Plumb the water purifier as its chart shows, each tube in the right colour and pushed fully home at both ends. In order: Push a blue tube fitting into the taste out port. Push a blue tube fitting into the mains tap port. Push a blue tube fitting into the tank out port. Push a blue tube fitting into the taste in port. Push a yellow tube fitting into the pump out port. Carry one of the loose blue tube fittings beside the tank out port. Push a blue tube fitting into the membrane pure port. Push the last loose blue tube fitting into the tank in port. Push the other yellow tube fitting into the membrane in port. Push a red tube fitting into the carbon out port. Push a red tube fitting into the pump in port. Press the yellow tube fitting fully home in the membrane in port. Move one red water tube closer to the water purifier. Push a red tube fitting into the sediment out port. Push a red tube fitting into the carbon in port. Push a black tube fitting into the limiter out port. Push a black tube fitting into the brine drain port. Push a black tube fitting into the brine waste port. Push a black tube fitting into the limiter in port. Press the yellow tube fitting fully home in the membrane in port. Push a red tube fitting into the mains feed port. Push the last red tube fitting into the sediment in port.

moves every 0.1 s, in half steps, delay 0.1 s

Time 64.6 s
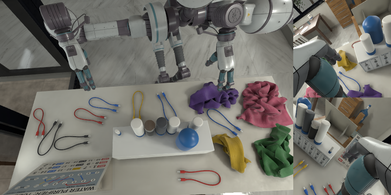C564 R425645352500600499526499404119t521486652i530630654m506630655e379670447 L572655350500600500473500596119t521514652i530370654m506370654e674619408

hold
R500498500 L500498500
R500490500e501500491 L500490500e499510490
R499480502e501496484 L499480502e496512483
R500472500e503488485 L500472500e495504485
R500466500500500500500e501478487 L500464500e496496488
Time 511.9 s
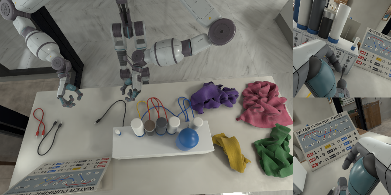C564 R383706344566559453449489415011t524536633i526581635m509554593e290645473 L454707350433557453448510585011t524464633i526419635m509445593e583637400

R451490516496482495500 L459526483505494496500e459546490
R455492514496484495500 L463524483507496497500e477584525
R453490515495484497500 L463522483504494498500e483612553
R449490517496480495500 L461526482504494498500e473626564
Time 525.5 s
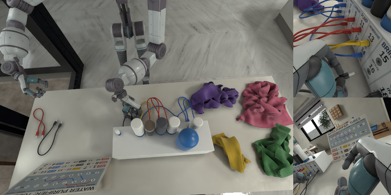C564 R338696362590544496504483402011t524536633i526581635m509554593e291644496 L463734326484580442403477494000t523457634i527431637m509444578e507713447

Lt502486493i502514492m500500501
Lt503483492i502516490
Lt503481491i503518489
Lt503484493i503515491
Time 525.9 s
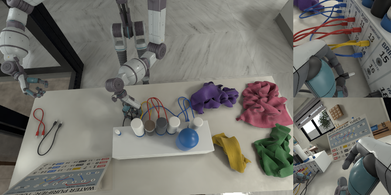C564 R338696362590544496504483402011t524536633i526581635m509554593e291644496 L463734326484580442403477494000t523457634i528431637m509444578e507713447

hold
Lt503487493i503513492
hold
hold
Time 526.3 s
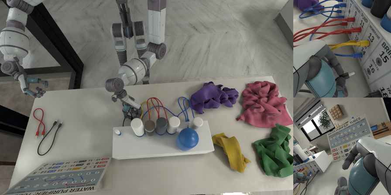C564 R338696362590544496504483402011t524536633i526581635m509554593e291644496 L463734326484580442403477494000t523457634i527431637m509444579e507713447

Lt502484492i502515491
Lt503482491i503517489
Lt503480490i503519488
hold
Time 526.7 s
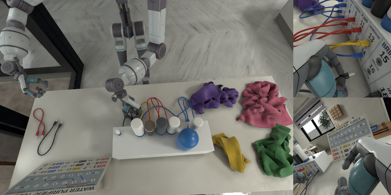C564 R338696362590544496504483402011t524536633i526581635m509554593e291644496 L463734326484580442403477494000t523457634i527431637m509444579e507713447

Lt502484492i503515491m500500499
Lt502487493i503513492
hold
Lt502486493
